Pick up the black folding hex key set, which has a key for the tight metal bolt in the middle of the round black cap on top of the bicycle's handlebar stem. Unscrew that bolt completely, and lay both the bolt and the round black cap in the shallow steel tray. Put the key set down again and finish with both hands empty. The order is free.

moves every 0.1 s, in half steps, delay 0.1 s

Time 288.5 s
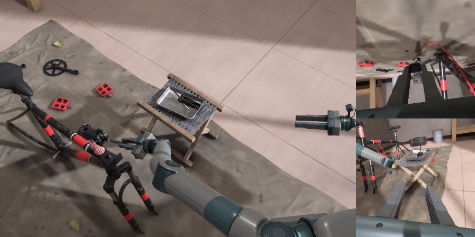C554 R631811471406526524531533589045e754794395 L433865475422548540455500411023e494778386

R500546500e500542497 Le476504487
R498554501e503550500 Le470510485
R498556501e503554500 Le470512482
R500548500e500542497 Le478508486
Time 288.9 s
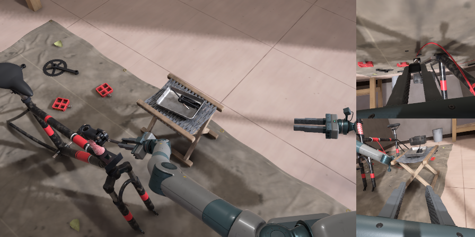C554 R631818470406526524531533589045e754801395 L433865475422548540455500411023e490779384

R500548500e500544497 L500502503e479510488
R500550500e503550500 Le477516485
R498552501e504554502 L498506501e476518483
R498548501e504550502 Le476518483
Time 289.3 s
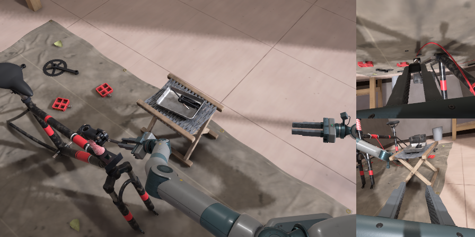C554 R631825470406526524531533589045e754808395 L433865475422548540455500411023e487781383

R498544501e504544502 Le481516484
R500536500e503534500 L498504501e485512489
R500528500e502526499 Le490508493
R500520500
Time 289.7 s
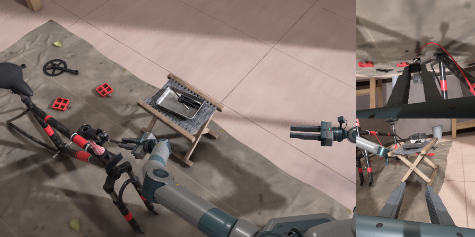C554 R631832471406526524531533589045e754816395 L433865476422548540455500411023e484783380

hold
hold
hold
hold
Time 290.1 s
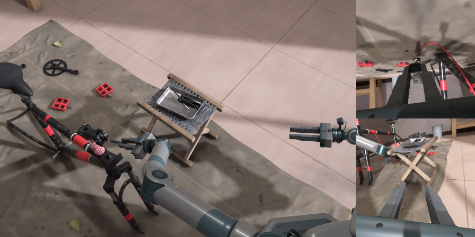C554 R631834470406526524531533589045e754818395 L433865475422548540455500411023e483784380

L491504504501500502500
L481502508500500500500
L466502514
L456500517499498498500
L448500520
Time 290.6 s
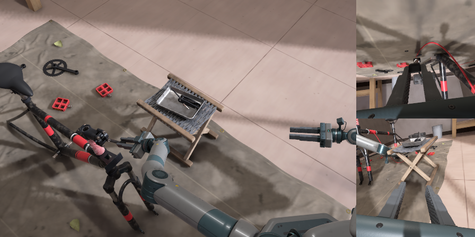C554 R631834470406526524531533589045e754818395 L431865477423549539455500411023e484784381

L445500520499498498500
L444500521499498498500
L444502521499498498500
L444502521499498498500
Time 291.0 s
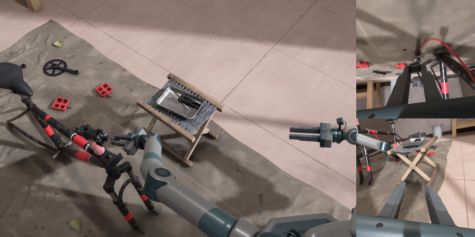C554 R631834470406526524532533589045e754818395 L423864480424552538456500410023e486786383

L446502521499498498500
L454506518497498500500
L464510516499498498500
L475512510499498498500
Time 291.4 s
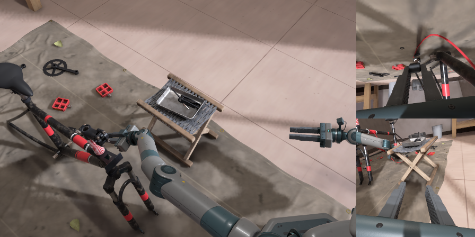C554 R631834470406526524532533589045e754818395 L414864483425555536456500410023e491790388

L484510509
hold
hold
L497506502
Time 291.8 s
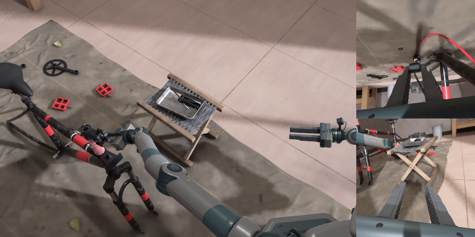C554 R631834470406526524532533589045e754818395 L411866484426557535457500410023e496794392

hold
L497506502500500500500
hold
hold
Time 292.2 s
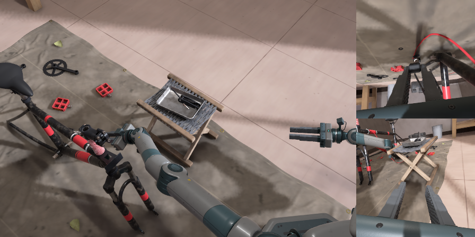C554 R631834470406526524531533589045e754818395 L411866484426557535457500410023e497794392

hold
hold
L504504502
L510502500
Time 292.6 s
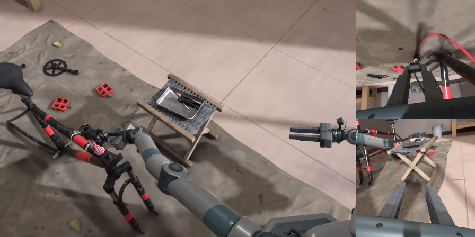C554 R631834470406526524531533589045e754818395 L411866484426557535457500410023e497795392

L517500500499502498500
L522496499498502497500
L524494495497502495500
L527494493
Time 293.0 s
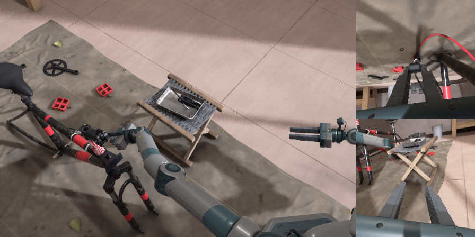C554 R631834470406526524531533589045e754818395 L414865484426558535457500410023e495792391

L527496490499500496500
L525494490498500494500
L525494490498500494500
L525494490
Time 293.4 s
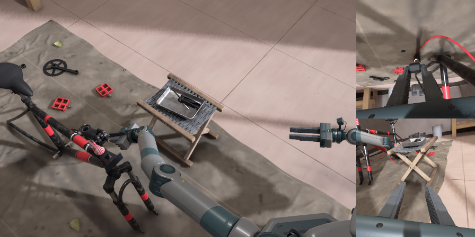C554 R631834470406526524531533589045e754818395 L418863482427560534457500410023e490787387

L524496493498502494500
L517498493
L510500497
L506504498498500497500
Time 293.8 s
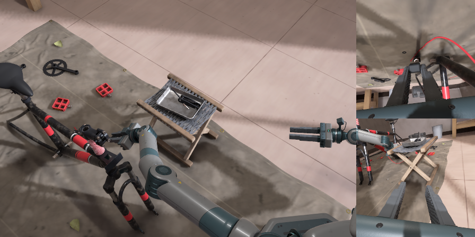C554 R631834470406526524531533589045e754818395 L421862481429562534457500410023e487784385

L503504500
L502504499498500497500
hold
L500506500
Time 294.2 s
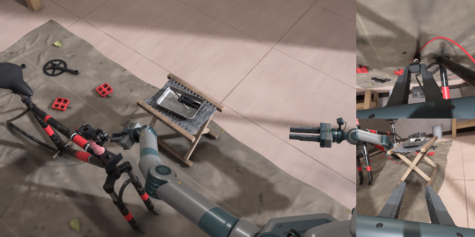C554 R631834470406526524531533589045e754818395 L422862481429562533457500410023e486784384

hold
hold
hold
L500502500
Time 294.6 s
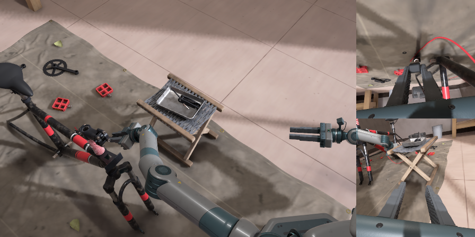C554 R631834470406526524531533589045e754818395 L422861481429562533457500410023e486784384

L500498500500500500500
L499494498502500503500
L496490498503496505500
L492492496503494508500e501490504
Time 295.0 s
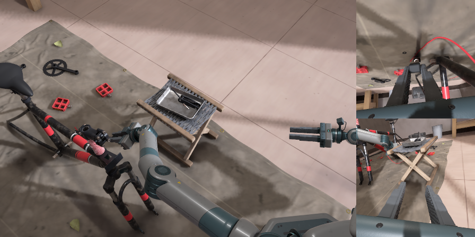C554 R631834471406526524531533589045e754818395 L422861481429562533457500410023e486783384

L491494494503492508500
L493500493503490508500
L491500491503490508500
L493502493502492506500
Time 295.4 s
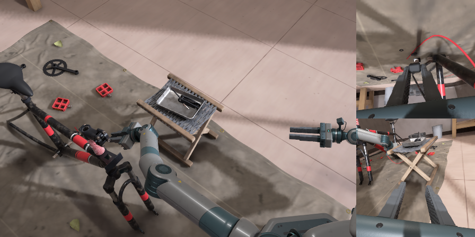C554 R631834470406526524531533589045e754818395 L421860479426560531461500408023e486782385

L494502495502494506500
hold
hold
hold
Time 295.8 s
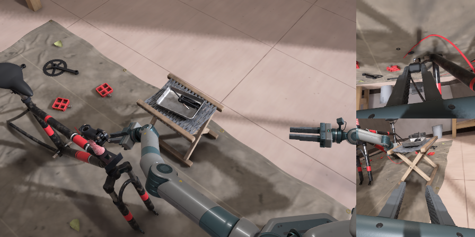C554 R631834470406526524531533589045e754818395 L420859478424558529465500406023e487783386

hold
L496516491501502504500
L494528482501504504500
L493538473501506504500
L496538473501506502500
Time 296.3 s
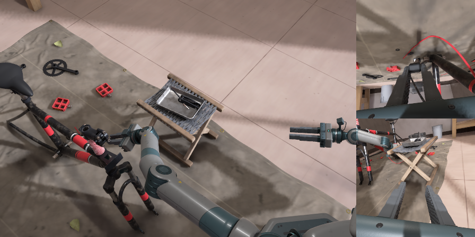C554 R631834470406526524531533589045e754818395 L420862477424558530463499407023e487783385

L499530478
L503522488501502502500
L508514497
L510510503
